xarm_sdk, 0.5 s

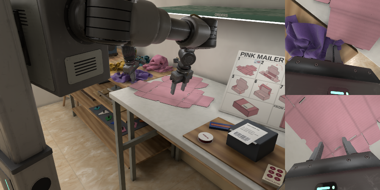R 652 -106 46, 12 26 -96, 95 -30 4, 61. L 680 235 16, 23 4 -97, -96 -14 -23, 2. Base. Camera -290 -658 526, 69 59 -42, 64 -77 -2
right.set_servo_cartesian([651.7, -106.0, 46.4, 177.6, -16.5, 73.3])
right.set_gripper_position(471)
left.set_servo_cartesian([679.8, 235.0, 16.0, -166.6, 0.4, -81.9])
left.set_gripper_position(16)
base.move(0.0, 0.0, 0.0)

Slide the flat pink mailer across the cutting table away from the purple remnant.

right.set_servo_cartesian([650.2, 38.8, 36.4, 180.1, -31.5, 48.4])
right.set_gripper_position(648)
left.set_servo_cartesian([681.7, 230.4, 14.7, -164.1, 0.0, -81.9])
left.set_gripper_position(31)
